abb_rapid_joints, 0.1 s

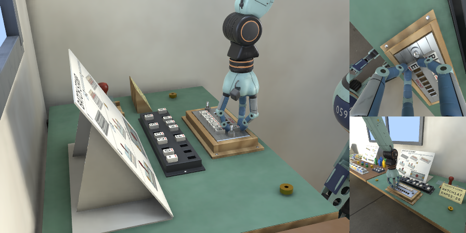R joints -2 29 116 -1 27 68, 426 11 868, 1 -1 -100, 41 -91 1, 18, tips 0 -9 146, 28 16 148, -8 5 146. Torso joints 283. Base. Camera 880 904 1307, -27 -88 -38, -95 32 -5
MoveAbsJ [-1.6,29.0,115.9,-1.4,27.1,68.4], vmax, fine, tool0;
g_MoveTo 17.7;
Set_thumb [0.0,-9.2,146.2];
Set_index [28.0,16.2,147.7];
Set_middle [-7.7,4.6,146.3];
Set_torso [283.1];
Set_base [0.0,0.0,0.0];

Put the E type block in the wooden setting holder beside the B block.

g_MoveTo 2.9;
Set_thumb [0.0,-7.1,146.2];
Set_index [24.4,14.4,147.1];
Set_middle [-4.9,4.3,145.2];
